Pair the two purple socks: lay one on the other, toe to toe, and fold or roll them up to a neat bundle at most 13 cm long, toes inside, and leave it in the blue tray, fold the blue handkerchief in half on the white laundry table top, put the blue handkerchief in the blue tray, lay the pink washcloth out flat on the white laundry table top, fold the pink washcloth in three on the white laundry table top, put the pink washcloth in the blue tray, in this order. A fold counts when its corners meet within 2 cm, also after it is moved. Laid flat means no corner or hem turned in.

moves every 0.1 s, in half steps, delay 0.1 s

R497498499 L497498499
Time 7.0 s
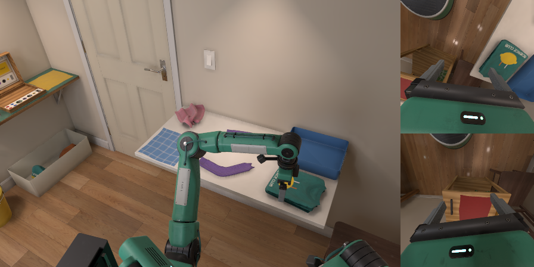C539 R577714334501600500529500596110e496691301 L566731448499600500528500596110e481699480

hold
Re513508486
Re519512476
Re519514476
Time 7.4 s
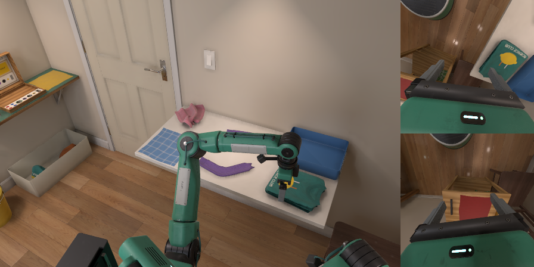C539 R577714334500600500529500596110e498692298 L566731448499600500528500596110e481699480

Re516516483
hold
hold
hold
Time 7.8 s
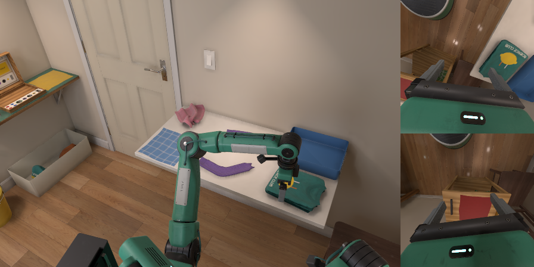C539 R577714334500600500529500596110e499694296 L566731448499600500528500596110e481699480

B500501501
B501503506
B503507513
B506511521
B507515528
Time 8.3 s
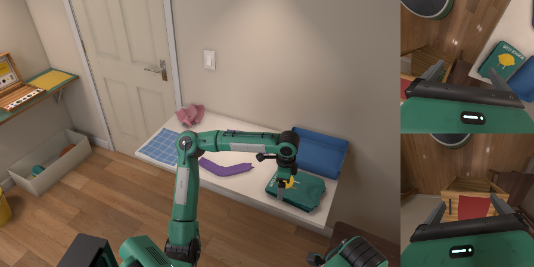C539 R579714339501600501526499596110e503694300 L565731453499600500526500597110e478699484

B509519536
B510523543
B512526550
B513530556
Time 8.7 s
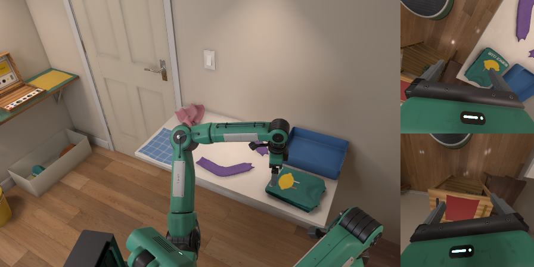C539 R586714364500600501515499599110e516694318 L559731475499600500514500599110e468699496

B514533561
B515536566
B516538571
B516540575
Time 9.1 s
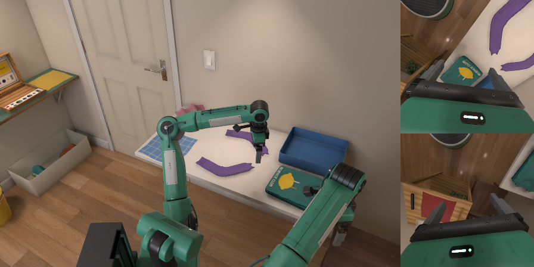C539 R591714405500600500496500600110e532694348 L543731509499600500495500600110e450699513

R496498497 B517542578
B518543581
B518544583
B518545585
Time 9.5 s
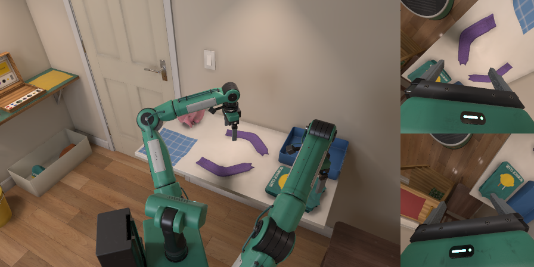C539 R587714450500600500476500597110e540694377 L519731542499600499475500597110e430699525

B518546584
B518545583
B518544582
B518543581
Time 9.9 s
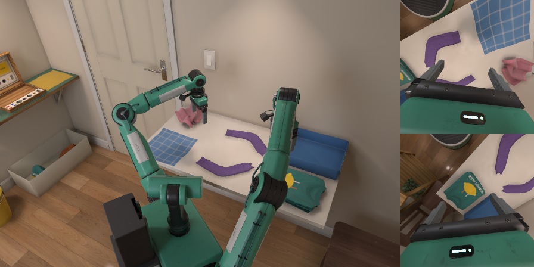C539 R568714508500600500449500586110e542694430 L476731578500600499449501586110e392699537

B517542578
B516540574
B515538571
B515535566
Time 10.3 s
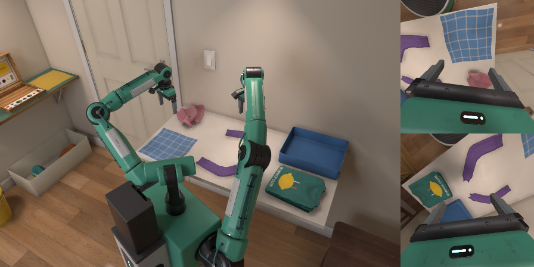C539 R540714550500600500431500572110e534694467 L435731597500600499430501572110e363699538

B514532561
B513529555
B511526548
B510522542
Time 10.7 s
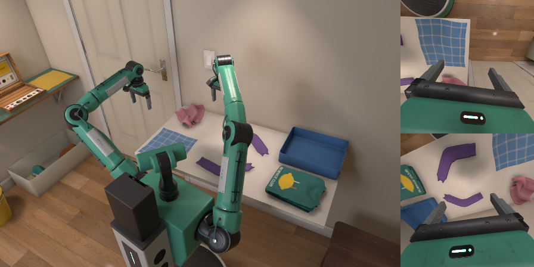C539 R512714578500600500419500559110e522694494 L401731605500600499419501558110e341699534

B508518535
B507514527
B505511519
B503507512
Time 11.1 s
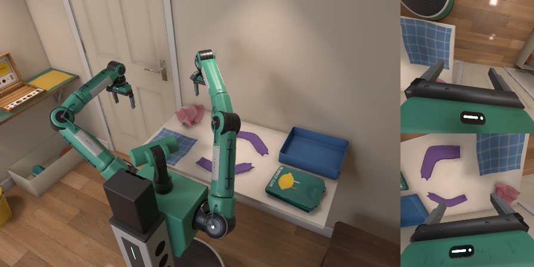C539 R495714590500600500414500551110e514694506 L382731607500600499414501550110e331699531

hold
hold
hold
hold
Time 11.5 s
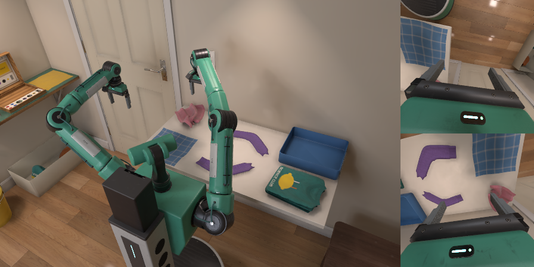C539 R493714592500600500413500550110e513694507 L379731607500600499413500549110e330699531

hold
hold
L500498496
L494500494499500498500
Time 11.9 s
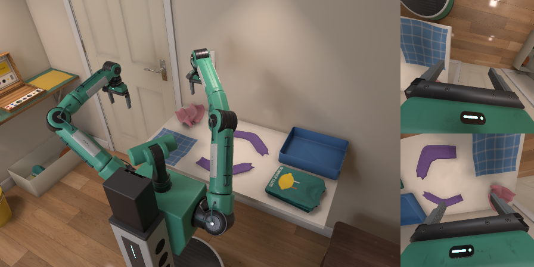C539 R493714592500600500413500550110e513694507 L379731607500600499413500549110e330699531

L489504492500502496500
L483510493499502494500
L479514491499502494500
L475520488498502492500
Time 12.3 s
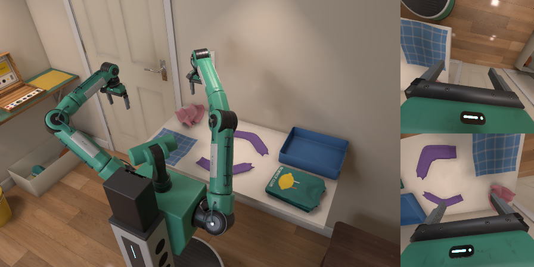C539 R493714592500600500413500550110e513694507 L376733606503600498413504550110e325703530

L473524487499504489500e465536494
L472530486498506488500e462544493
L474534485497508486500e460552497
L479540486496510484500
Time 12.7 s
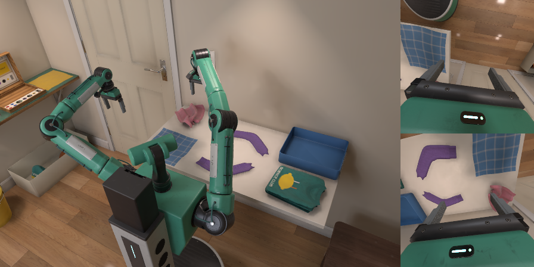C539 R493714592500600500413500550110e513694507 L370739604512599497416512553110e316713528

L485544485495512482500
R503498496 L492550486497516481500
L501552486497518481500e465580514
L513554486497522481500e469586523
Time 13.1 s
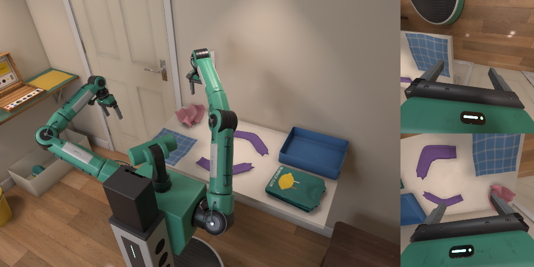C539 R493714592500600500413500550110e513694507 L367750601525597492424524560110e308729529

L523552488499526480500e476588531
L536552487499528482500e483586536
L549548485501530481500e492588545
L560542486502534483500e503584555
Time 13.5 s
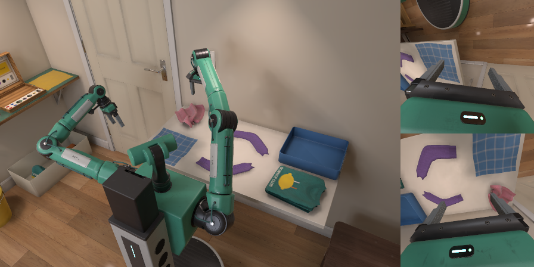C539 R493714592500600500413500550110e513694507 L372762599537592485441535573110e304748536

L569536485505538484500e510582561
L576528482505540484500e520572567
L583520478507542487500e529562571
L589512475509542488500
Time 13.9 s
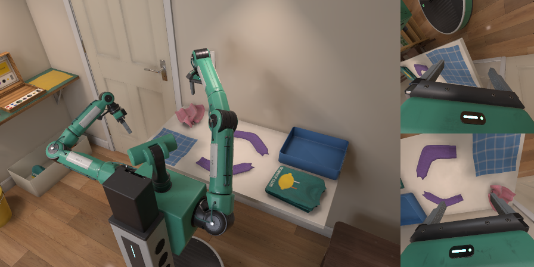C539 R493714592500600500413500550110e513694507 L385769597542588478465538586110e306760546

L591506471512544489500e544542574
Re496504505 L588500466514544492500e551528575
L586494461515544494500e554512575
L589488454519546497500e561502576
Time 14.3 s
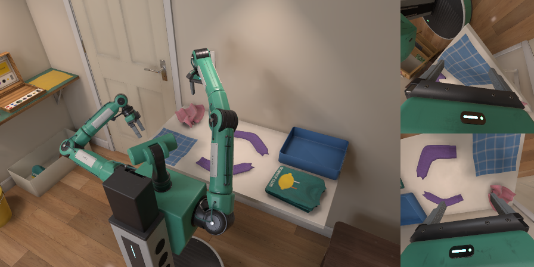C539 R493714592500600500413500550110e513694507 L405772591540587471499531595110e318770566

Re497506506 L585486455520546499500e565490570
L571486455519542501500e560480556
L563484453519538501500e562474553
L555486455520536503500e556472545
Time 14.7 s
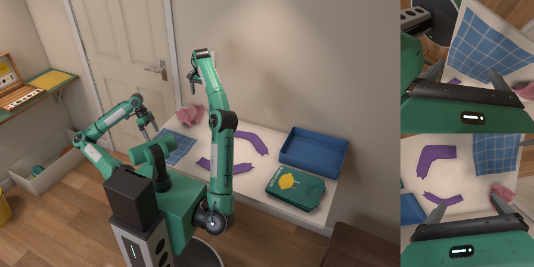C539 R493714592500600500413500550110e513694507 L423769582530591472532518593110e331765580

L549488456519534506500e555462539
L544488458519530506500e551458532
L536490462517528507500e546462527
L528492464516526505500e543464520
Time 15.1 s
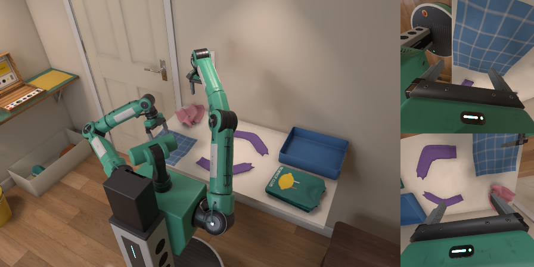C539 R493714592500600500413500550110e513694507 L433767573520596479553507584110e343757587

L524492469514522506500e535464515
L519494472514518506500e531466511
L515494478512514505500e527472508
L511496483509512504500e522480507
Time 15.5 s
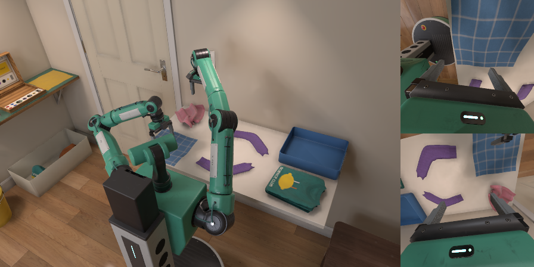C539 R493714592500600500413500550110e513694507 L438766567513598487566501575110e350749590

L509498486506508503500e518484504
L506498490504506503500e510488502
L503496494e504494500
Le503500501
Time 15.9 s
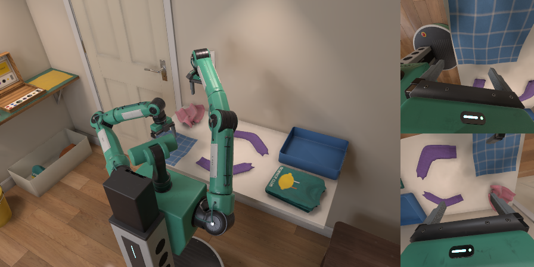C539 R493714592500600500413500550110e513694507 L440766565510599490570500571110e352746590

L501498497502500499500
hold
hold
hold
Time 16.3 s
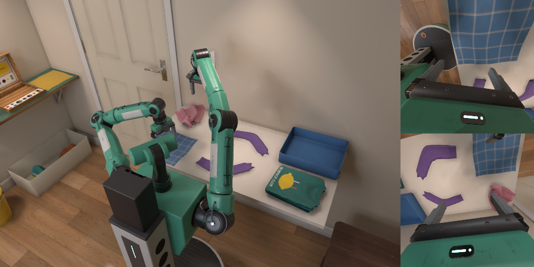C539 R493714592500600500413500550110e513694507 L440766565511599491570499571110e352746591

hold
L500496496
hold
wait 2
R521516489500516500495 L525500509501500502495
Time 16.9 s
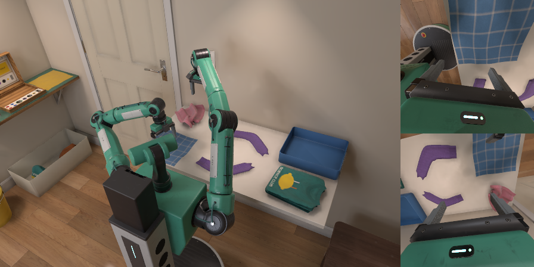C539 R493714592500600500413500550110e513694507 L440765565511599491570499571110e352746590

R542532482500532500490 L553500522502500504490
R557538479500538500500 L566502526
R552536479500538500494 L563502528503500501494
R548536479500536500500 L557500526503500501500
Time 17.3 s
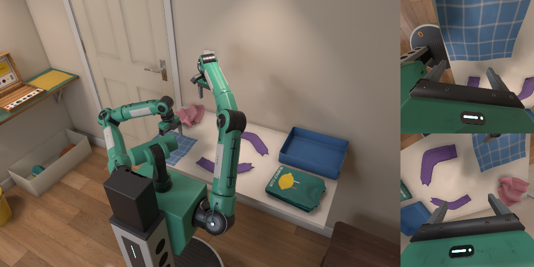C539 R503722589500600500429500570094e523690500 L452766571509599492570500571094e364745595

R548536479500536500495e549498476 L557500526504500503495
R552538479502538499500e549500478 L562500526
R552538479500538500495e549502478 L563500528503500501495
R549536478500536500500e549506481 L560502527503500501500
